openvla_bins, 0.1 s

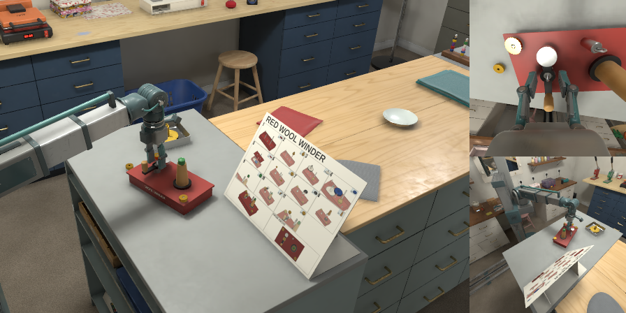R -252 16 1574, -4 83 56, 77 38 -51, 40. Base. Camera 986, 4 -83 -56

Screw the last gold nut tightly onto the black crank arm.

125 122 127 128 118 121 93 128 128 128
